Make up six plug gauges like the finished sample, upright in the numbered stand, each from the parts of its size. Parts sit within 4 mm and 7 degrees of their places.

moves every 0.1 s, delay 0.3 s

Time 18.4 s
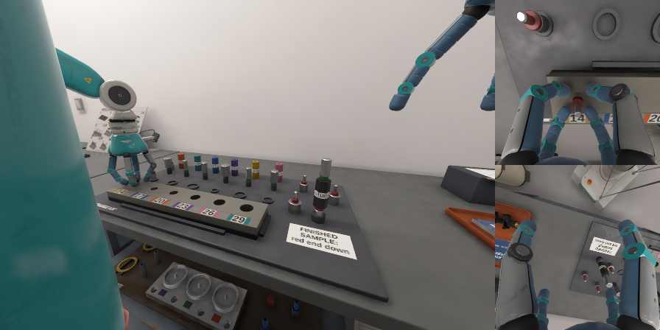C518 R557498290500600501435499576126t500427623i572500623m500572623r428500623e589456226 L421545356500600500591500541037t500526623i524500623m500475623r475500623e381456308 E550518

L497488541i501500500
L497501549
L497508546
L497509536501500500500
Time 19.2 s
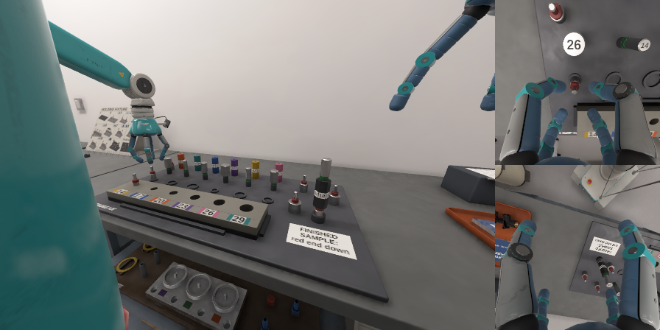C518 R557498290500600501435499576126t500427623i572500623m500572623r428500623e589456225 L419537382500600499591500541045t500529623i529500623m500471623r471500623e390456321 E550518

L499500499
L497510497
L495520495
L496526496
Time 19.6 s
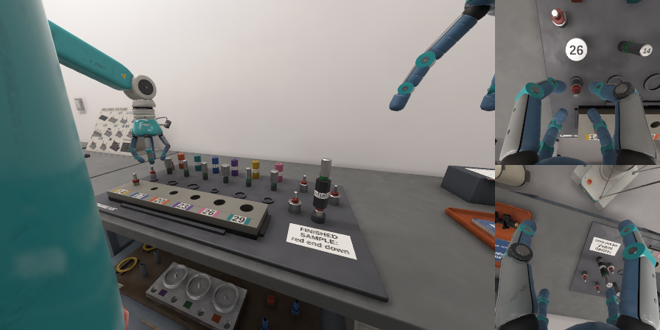C518 R557498290500600501435499576126t500427623i572500623m500572623r428500623e589456226 L419537382500600500591500541045t500529623i529500623m500471623r471500623e391456323 E550518

L498526499
L499516500
L500505500501500500500
hold
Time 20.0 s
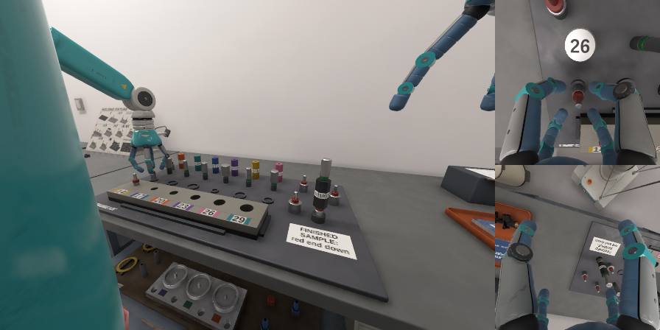C518 R557498290500600501435499576126t500427623i572500623m500572623r428500623e589456226 L418547381500600500591500541045t500529623i529500623m500471623r471500623e392456324 E550518

hold
L500498499t500496500i496500500m500504500r504500500
Lt500488500i488500500m500511500r512500500
Lm500511500r512500500
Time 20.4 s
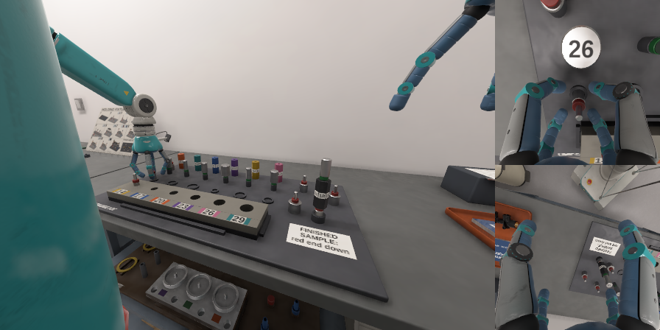C518 R557498290500600501435499576126t500427623i572500623m500572623r428500623e589456226 L418550381500600500591500541045t500529623i529500623m500471623r471500623e394456326 E550518

L499499499t500488500i488500500m500512500r512500500
Lt500497499i496500498m500504498r505500498
Lt500490495i485500493m500515493r515500493
Lt500498500i497500500m500504500r503500500
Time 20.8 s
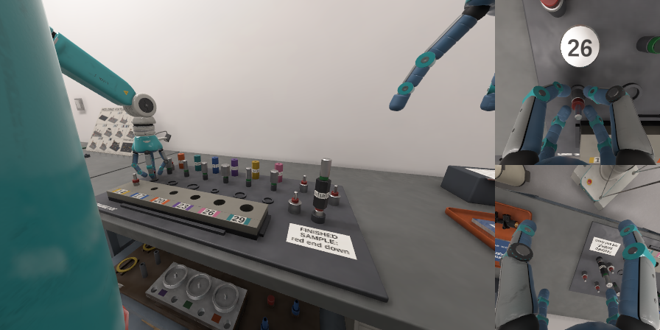C518 R557498290500600501435499576126t500427623i572500623m500572623r428500623e589456226 L418549381500600500591500541025t500518623i520500623m500480623r480500624e394456326 E550518

Lt500492497i488500495m500511496r512500495
L500497499t500485492i479500487m500520488r521500487
L500491499t500480487i473500481m500526481r527500480
L502484496499500499500t500482489i475500483m500524483r525500482
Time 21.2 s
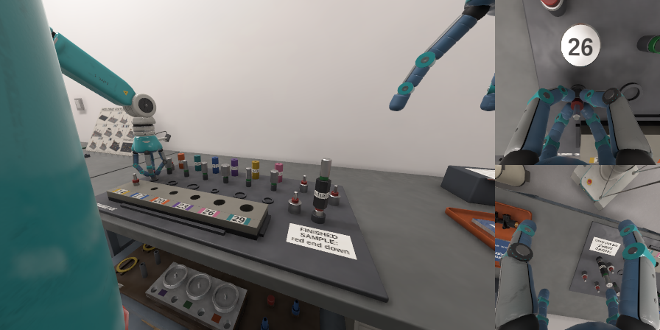C518 R557498290500600501435499576126t500427623i572500623m500572623r428500623e589456226 L418550381500600500591500541014t500514622i514500622m500486622r486500622e394456326 E550518

L508479485t500483489i476500483m500523484r524500483
L514477474e484500479
L519477465m500524484r525500483e483501477
L523480460e485500478
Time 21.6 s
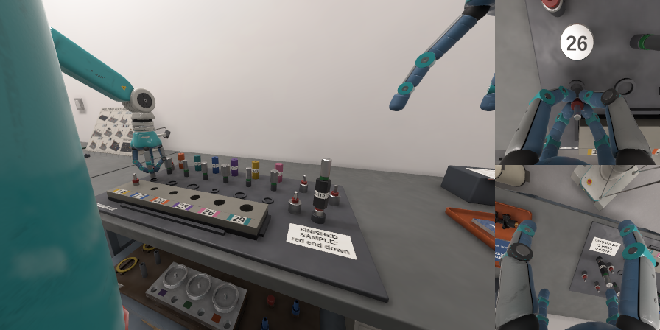C518 R557498290500600501435499576126t500427623i572500623m500572623r428500623e589456225 L419545379500600500591500541011t500512622i512500621m500488621r488500621e392456324 E550518

L525487458e490498483
L524496458499500500500e494499489
L520503464e497499494
L515507472e500500499
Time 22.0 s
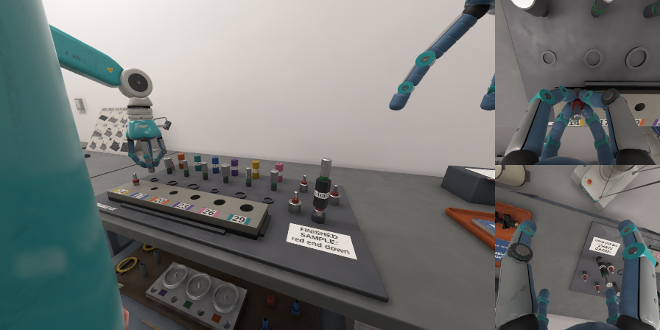C518 R557498290500600501435499576126t500427623i572500623m500572623r428500623e589456226 L428537364501600501591499541011t500512622i512500621m500488621r488500621e385456315 E550518

L508505484
L503501495
hold
hold
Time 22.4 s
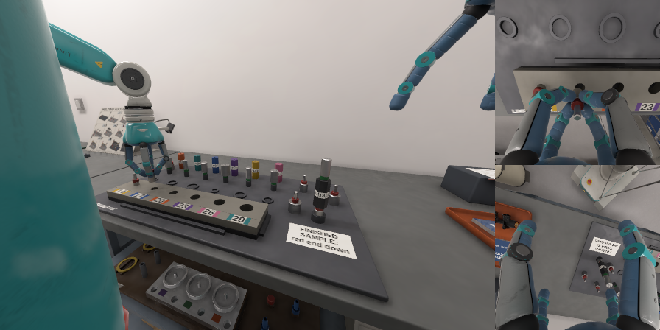C518 R557498290500600501435500576126t500427623i572500623m500572623r428500623e589456226 L436538350501600500591499541011t500512622i512500621m500488621r488500621e384455311 E550518

L499504500
L500509501
L500508501
L500504500
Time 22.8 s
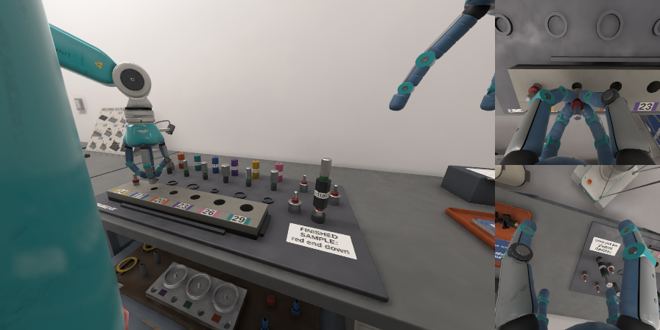C518 R557498290500600501435499576126t500427623i572500623m500572623r428500623e589456226 L437539350501600500591499541011t500512622i512500621m500488621r488500621e384455312 E550518

L499502500
L499502500
L500504500
L500507499
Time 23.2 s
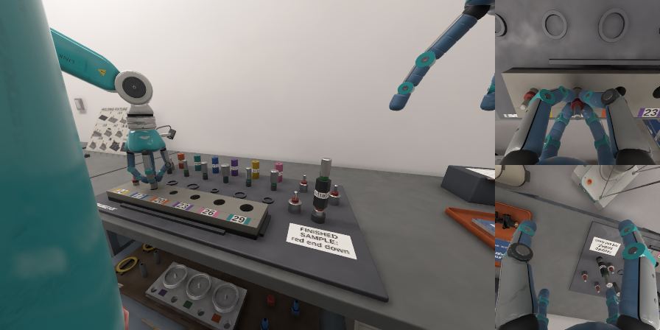C518 R557498290500600501435499576126t500427623i572500623m500572623r428500623e589456226 L437542350501600500591499541011t500512622i512500621m500488621r488500621e385455313 E550518

L500508499
L499507499
L499504500500499501500
hold
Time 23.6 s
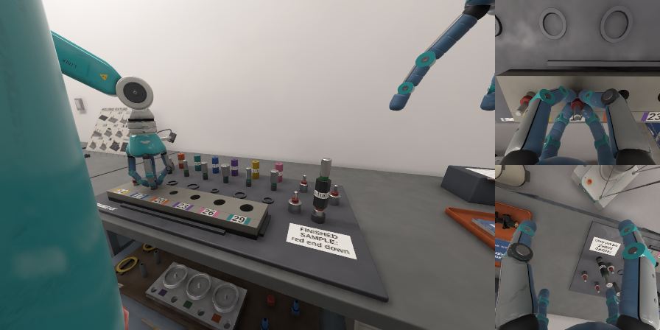C518 R557498290500600501435499576126t500427623i572500623m500572623r428500623e589456226 L437545350501600500591499541011t500512622i512500621m500488621r488500621e386455315 E550518

L499500500500500500500
Lt500483489i475500483m500524483r525500482
hold
hold
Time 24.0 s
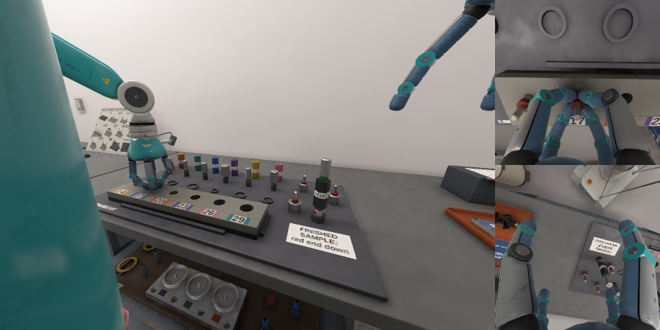C518 R557498290500600501435499576126t500427623i572500623m500572623r428500623e589456226 L437547350500600500591500542011t500512622i512500621m500488621r488500621e386455316 E550518

hold
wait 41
Lm499525483
hold
hold
